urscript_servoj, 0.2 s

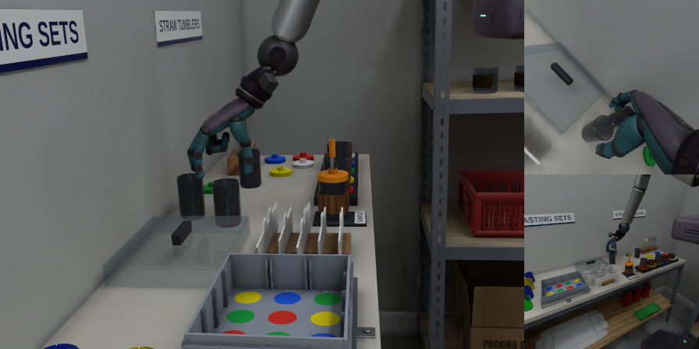R joints -12 70 2 85 7 -12 -9, 634 160 110, 0 0 -100, 97 23 0, 75, tips 15 2 125, 24 92 126, 7 92 126, -10 40 66, -22 39 59. Torso joints 899. Base. Camera 374 1251 385, 16 -95 -25, -99 -16 -5
servoj([-0.2173, 1.2225, 0.0405, 1.4780, 0.1247, -0.2118, -0.1490])
rq_move(55)
set_thumb([0.015, 0.002, 0.125])
set_index([0.024, 0.092, 0.126])
set_middle([0.007, 0.092, 0.126])
set_ring([-0.010, 0.040, 0.066])
set_little([-0.022, 0.039, 0.059])
set_torso([0.899])
set_base([0.000, 0.000, 0.0000])

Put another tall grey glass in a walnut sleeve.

servoj([-0.2150, 1.2318, 0.0423, 1.4745, 0.1224, -0.2177, -0.1494])
rq_move(70)
set_thumb([0.015, 0.006, 0.125])
set_index([0.024, 0.088, 0.126])
set_middle([0.007, 0.087, 0.126])
set_ring([-0.010, 0.040, 0.065])
set_little([-0.021, 0.039, 0.059])
set_base([0.000, 0.000, -0.0001])
